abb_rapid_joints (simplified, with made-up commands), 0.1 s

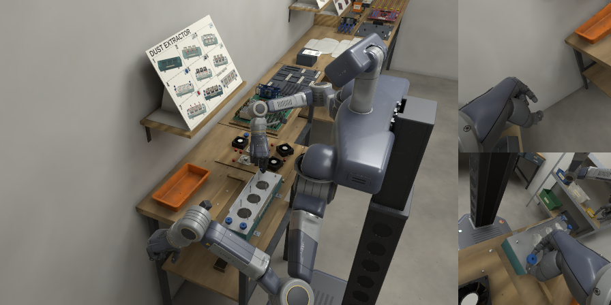R joints 52 74 -94 98 110 -79 -77, 365 -128 74, -1 0 -100, -49 87 1, 10, tips 16 28 124, 15 63 125, 7 45 63, -10 43 56, -22 42 51. L joints 93 59 -61 101 66 -84 -7, 418 465 153, -1 0 -100, -100 1 1, 11, tips 15 -29 125, 15 -65 126, 7 -44 74, -10 -40 66, -21 -39 60. Torso joints 551. Base. Camera -69 1030 1064, 36 -72 -59, -90 -45 -1
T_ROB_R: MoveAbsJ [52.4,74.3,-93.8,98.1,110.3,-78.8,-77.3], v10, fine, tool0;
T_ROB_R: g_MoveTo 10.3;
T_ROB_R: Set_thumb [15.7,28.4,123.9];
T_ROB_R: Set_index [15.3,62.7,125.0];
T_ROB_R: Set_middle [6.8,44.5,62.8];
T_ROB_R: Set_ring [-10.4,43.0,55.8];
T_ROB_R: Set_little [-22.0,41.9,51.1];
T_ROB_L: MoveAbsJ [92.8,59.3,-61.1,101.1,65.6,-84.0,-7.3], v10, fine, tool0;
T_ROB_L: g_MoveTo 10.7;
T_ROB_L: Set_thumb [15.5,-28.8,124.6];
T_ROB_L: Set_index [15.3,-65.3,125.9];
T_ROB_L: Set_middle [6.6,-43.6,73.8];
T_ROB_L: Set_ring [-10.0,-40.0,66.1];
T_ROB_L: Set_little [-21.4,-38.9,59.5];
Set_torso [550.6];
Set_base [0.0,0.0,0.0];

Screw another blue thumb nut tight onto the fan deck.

T_ROB_R: MoveAbsJ [56.1,73.6,-95.1,101.5,107.6,-73.6,-69.5], v150, fine, tool0;
T_ROB_R: g_MoveTo 0.0;
T_ROB_R: Set_thumb [17.5,42.1,119.9];
T_ROB_R: Set_index [17.3,50.3,121.0];
T_ROB_R: Set_middle [6.8,44.0,63.0];
T_ROB_R: Set_ring [-10.2,42.5,55.9];
T_ROB_R: Set_little [-21.3,41.0,51.8];
T_ROB_L: MoveAbsJ [92.8,59.3,-61.1,101.2,65.6,-84.0,-7.3], v10, fine, tool0;
T_ROB_L: g_MoveTo 10.2;
T_ROB_L: Set_thumb [16.0,-28.9,124.4];
T_ROB_L: Set_index [15.2,-65.2,125.8];
T_ROB_L: Set_middle [6.5,-43.8,74.0];
T_ROB_L: Set_ring [-10.1,-39.9,66.1];
T_ROB_L: Set_little [-20.7,-39.1,59.6];
